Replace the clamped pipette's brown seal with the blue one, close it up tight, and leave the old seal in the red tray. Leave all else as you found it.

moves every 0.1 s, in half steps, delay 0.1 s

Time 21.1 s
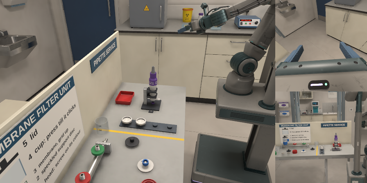C529 R571574557453543577586502551110e682526524

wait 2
R500502500497502503500
R499508496489506506500
R498514494482508510500
R497520492477512514500
R499524490472516518500
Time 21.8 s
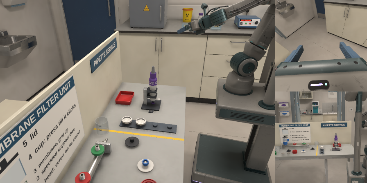C529 R571575556454546576588511547110e682526524

R495530485465522521500
R493534479458526525500
R494536477452532527500
R494538470449538530500
R491540467443544532500e474492505
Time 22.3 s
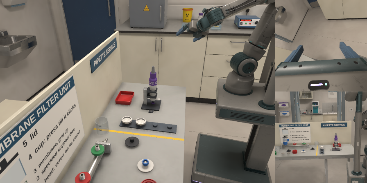C529 R570583552459562567589541518110e678525524

R489542462440550533500e472492505
R489542455437556532500e472492503
R487540450435562533500e470492500
R483538444433568532500e470492500
R482534441430574530500e470492500
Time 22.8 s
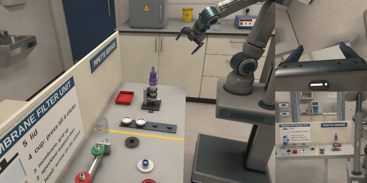C529 R567594541465581547566557451110e671523524

R479530438429580528500e468494498
R475524434430584524500e468494498
R473520433429588520500e466494499
R470514430427590516500e466494499
R466508431428592512500e466494499
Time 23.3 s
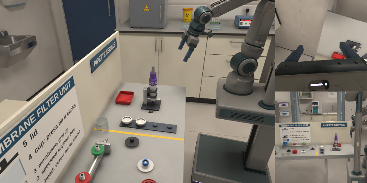C529 R560600525468593517498518402110e663521524

R463502435430592507500e466496499
R461498435431592503500e466498499
R460494438432592498500e468498498
R457488443434590493500e468498498
R457486447435586490500e468498500
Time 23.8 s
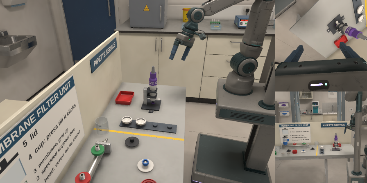C529 R550600509465593487429465440110e655520523

R456484452437582488500
R456482458440576487500
R456480464444572485500
R457480468448566484500
R463480472452560483500
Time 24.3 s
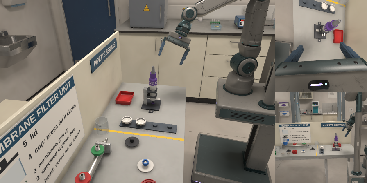C529 R539595498458584466409463519110e647520523

R465482478454554484500
R467482484459546486500
R472484486466540486500
R475488489471532489500
R480490492476526491500
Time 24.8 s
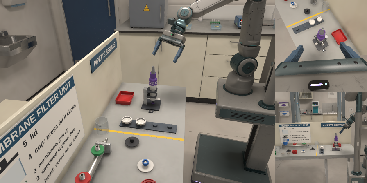C529 R531591493452576456424489564110e642520523

R485492494483518493500
R492494496490512495500
hold
hold
hold
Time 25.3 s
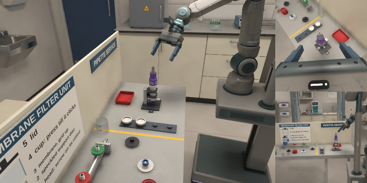C529 R528590492450573453432500573110e640520523

R500500500500500500500
hold
R497504499500500500487
R490518489
R480534477500500500476
R468554462
R462564456500500500484
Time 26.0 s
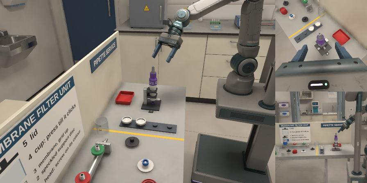C529 R526593490450573453432500573073e637520523

R462564458
R467554465500500500492
R476540474
R482528483
R490512491
